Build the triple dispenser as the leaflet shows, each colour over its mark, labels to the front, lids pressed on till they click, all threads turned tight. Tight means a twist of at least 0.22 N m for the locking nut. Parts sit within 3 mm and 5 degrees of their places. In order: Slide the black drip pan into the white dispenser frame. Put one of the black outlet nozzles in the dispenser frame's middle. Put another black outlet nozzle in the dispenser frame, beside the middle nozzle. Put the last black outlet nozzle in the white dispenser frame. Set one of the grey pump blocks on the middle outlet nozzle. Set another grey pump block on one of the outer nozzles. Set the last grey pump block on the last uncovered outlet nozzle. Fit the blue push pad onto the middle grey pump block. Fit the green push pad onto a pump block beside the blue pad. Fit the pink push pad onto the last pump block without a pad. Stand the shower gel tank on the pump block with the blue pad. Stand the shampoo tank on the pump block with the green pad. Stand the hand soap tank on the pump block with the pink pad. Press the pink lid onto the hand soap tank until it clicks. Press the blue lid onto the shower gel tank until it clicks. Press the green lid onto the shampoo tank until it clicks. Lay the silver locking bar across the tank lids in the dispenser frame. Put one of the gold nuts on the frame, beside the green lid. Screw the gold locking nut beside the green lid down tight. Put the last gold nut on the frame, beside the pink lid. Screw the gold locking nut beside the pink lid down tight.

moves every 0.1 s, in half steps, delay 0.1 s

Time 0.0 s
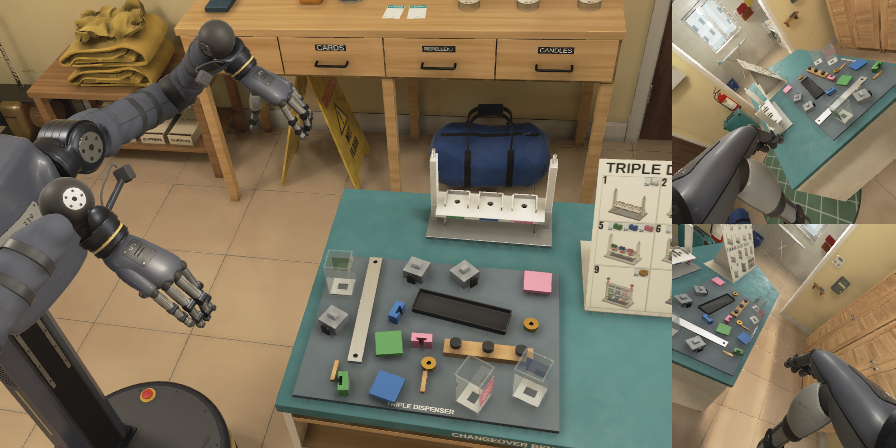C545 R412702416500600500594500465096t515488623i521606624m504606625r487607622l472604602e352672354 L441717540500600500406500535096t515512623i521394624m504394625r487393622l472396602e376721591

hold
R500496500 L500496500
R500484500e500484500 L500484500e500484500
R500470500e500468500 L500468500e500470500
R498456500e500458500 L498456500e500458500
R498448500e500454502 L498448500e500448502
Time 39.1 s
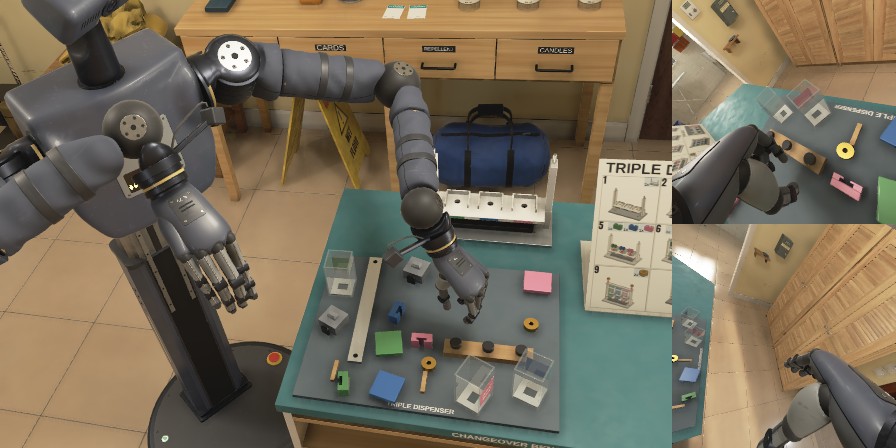C545 R440673402500600500564500424096t515488623i521606624m504606625r487607622l472604602e358643378 L524762446495600505425493566018t515476624i515429625m506457574r490460566l479461559e505698540

L496516476495488492500
L497510488498494496500
hold
hold
hold
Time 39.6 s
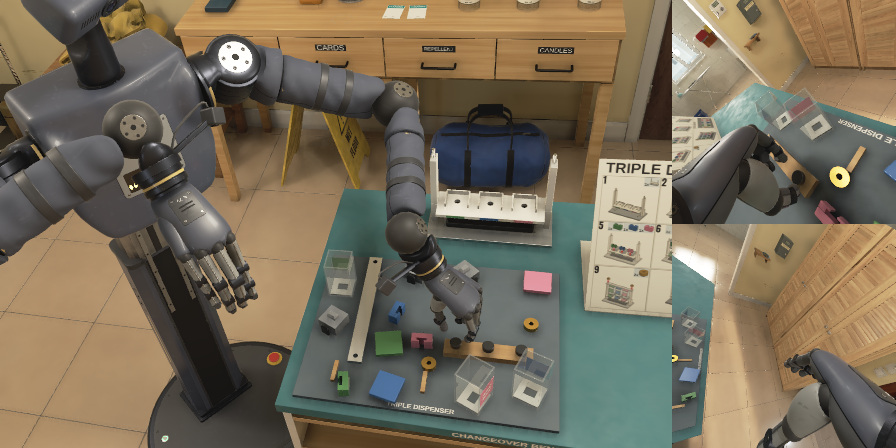C545 R440673402500600500565500424096t515488623i521606624m504606625r487607622l472604602e358643378 L523766439500600500418500557020t515478624i515429626m507457574r490460566l479461560e503704534

L500508500
L500516500
L500526502
L500532502
L500528500
L500520500
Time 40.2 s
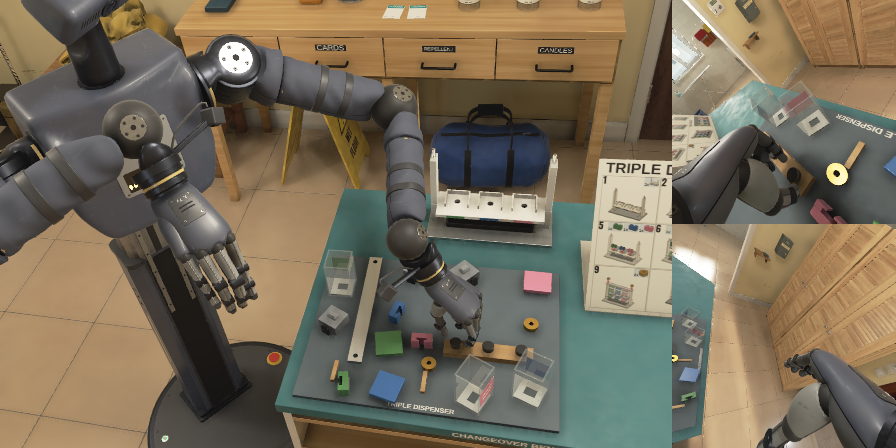C545 R440673402500600500564500424096t515488623i521606624m504606625r487607622l472604602e358643378 L523771439500600500418500557020t515478624i515429626m507457574r490460566l479461560e502706533

hold
hold
hold
Lt500495500i500507499
hold
L500500500i500506500
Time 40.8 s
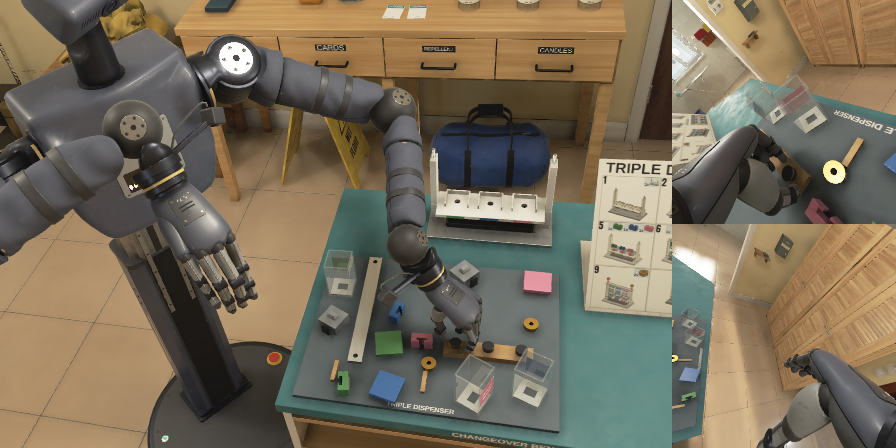C545 R440673402500600500564500424096t515488623i521606624m504606625r487607622l472604602e357643378 L523774439500600500418500557019t515477624i515430626m507457574r490460566l479461560e502707533

Lt500496500i501504500
Lt500497500i501504500
Lt500497500i500503500
Lt499500500i500501500
Lt500494498i500506498m500500499r500500499l500500499
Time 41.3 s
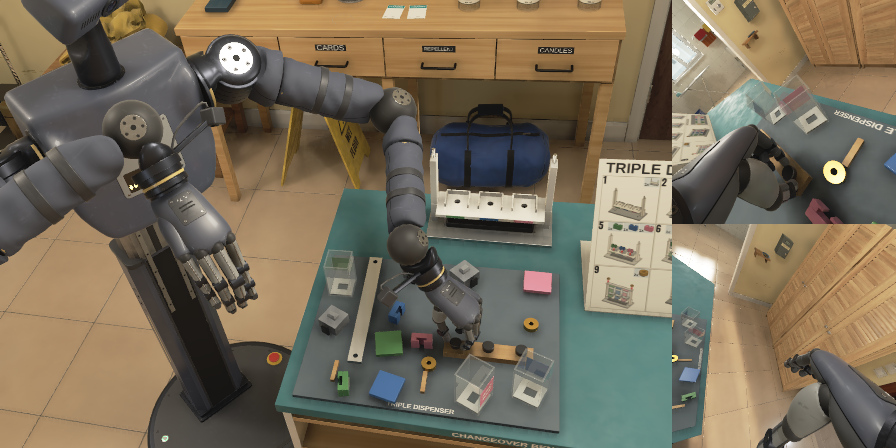C545 R440673402500600500564500424096t515488623i521606624m504606625r487607622l472604602e357643378 L523774439500600500418500557010t515472624i516437626m507457574r490460566l479461560e502707533

Lt501489497i502511496m500500497r500500497l501500497
Lt502486496i502513496
L500498500m500500497r500500497
L500492500m500500497r500500497l501500497
L500482500m500500497
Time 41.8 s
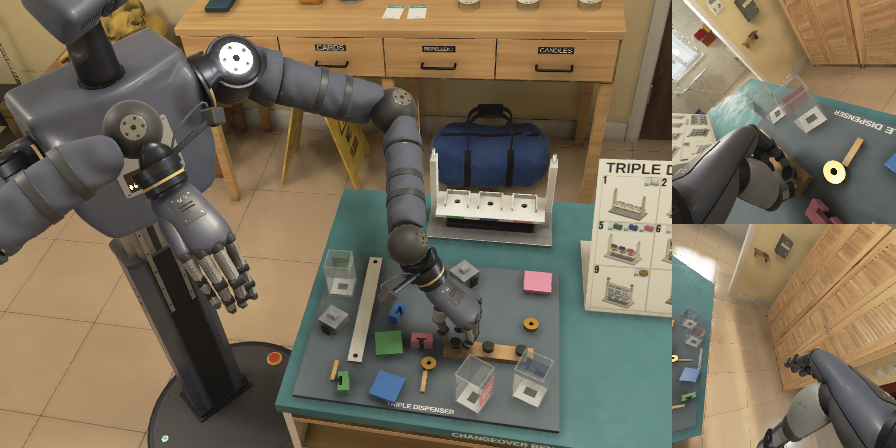C545 R440673402500600500564500424096t515488623i521606624m504606625r487607622l472604602e358643378 L523774439500600500418500557008t515470624i516438625m507456571r490460563l479461557e502707533

L500474500m500500497r500500497
L500470500m500500497r500500497l500500498
L498466500
L500468500m500500497r500499497l500500498
L500478500
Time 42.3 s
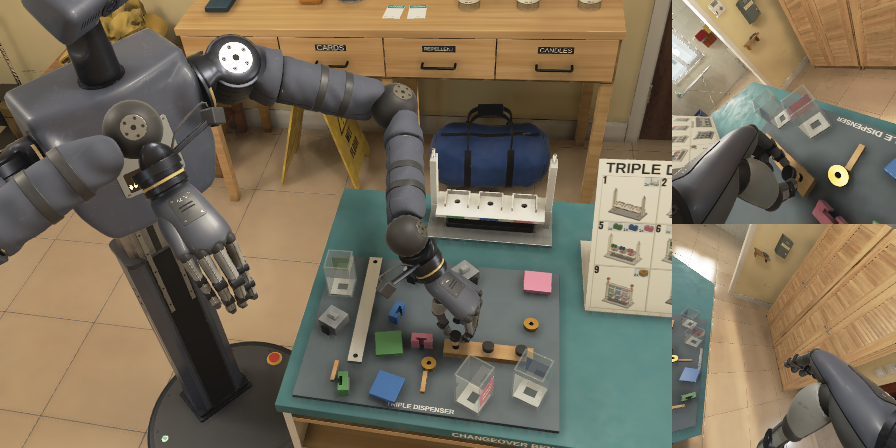C545 R440673402500600500564500424096t515488623i521606624m504606625r487607622l472604602e358643378 L523767439500600500418500557008t515470624i516438625m507456567r490460559l479461554e503705534

L500488500
Lm500499498r499499499l500499499
hold
hold
L500494504500498500500r500499499l500499499
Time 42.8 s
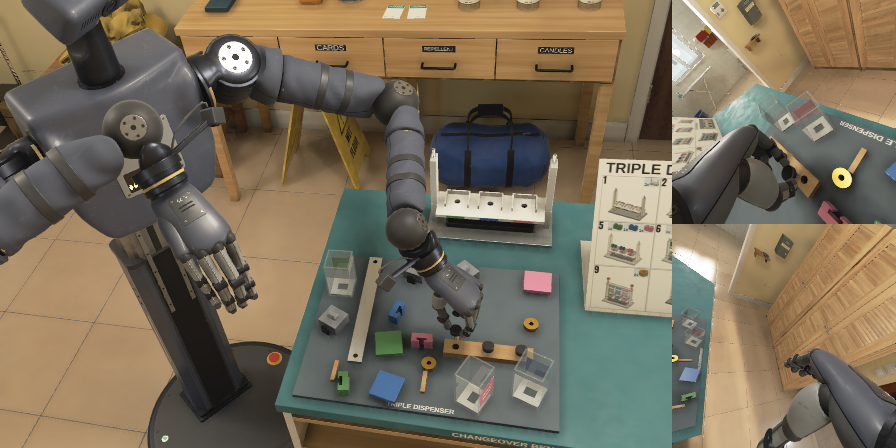C545 R440673402500600500564500424096t515488623i521606624m504606625r487607622l472604602e358643378 L523764439500600500418500557008t515470624i516438625m507455563r490459557l479460552e503703534

L503490508500492500500e504490502
L508484519500482500500
L513480533500470500500
L523478552500458500500
L528480568500450500500
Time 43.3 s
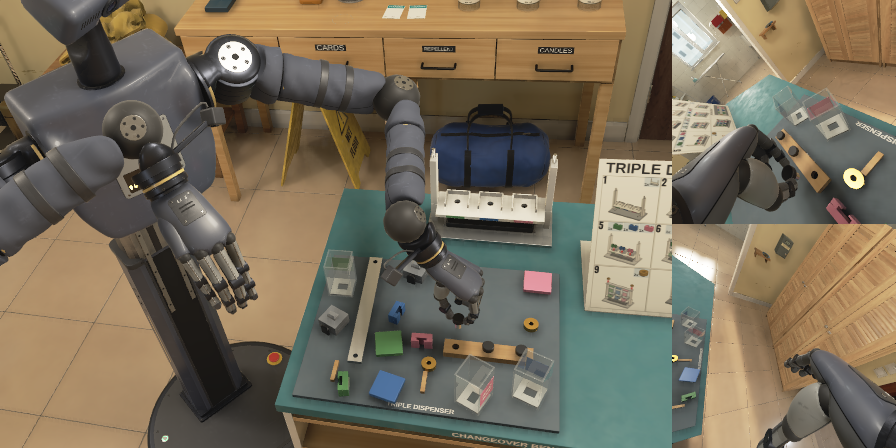C545 R440673402500600500564500424096t515488623i521606624m504606625r487607622l472604602e357643378 L525760445500600500409500542008t515470624i516438625m507455563r490458556l478459551e504702536

L533484585500448500500
L535490597500452500500
L538494609500460500500
L538498619502468500500e491456577
L541498623502472500500
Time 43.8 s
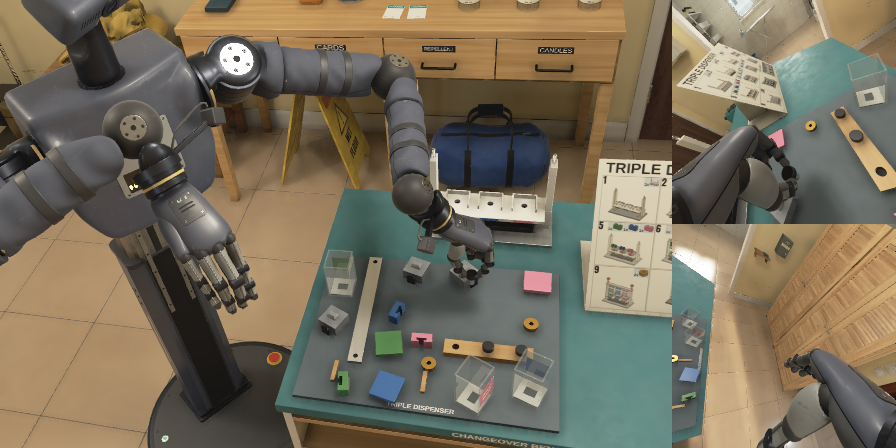C545 R440673402500600500565500424096t515488623i521606624m504606625r487607622l472604602e357643378 L535757470500600499400500501008t515470624i516438625m507455563r490458556l478459551e503697549

L539500625500474500500
L537502625500470500500
L535502623500464500500
L532504620500460500500
L530506614500460500500
